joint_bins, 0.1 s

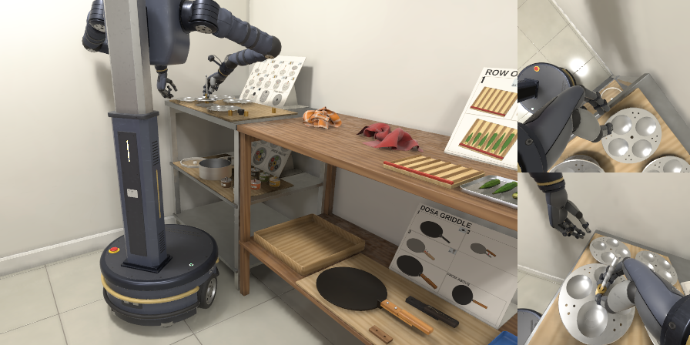R joints 66 40 -89 96 88 -37 8, 496 -36 917, -27 28 -92, 68 73 2, 14, tips 14 31 124, 24 60 125, 6 60 125, -10 43 56, -22 42 51. L joints 64 50 -87 113 50 -72 -152, 522 180 915, 68 -41 -61, 38 -51 77, 23, tips 15 -28 124, 24 -66 126, 7 -66 125, -10 -40 66, -21 -40 60. Torso joints 769. Base. Camera -1332 -841 1168, 91 26 -33, 28 -96 2

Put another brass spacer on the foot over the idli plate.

128 128 128 127 129 127 127 44 128 127 128 128 129 128 128 129 128 128 128 128 128 128 128 128 128 128 128 128 128 128 60 128 128 128 128 128 128 128 128 128 128 128 128 128 128 128 128 128 128 128
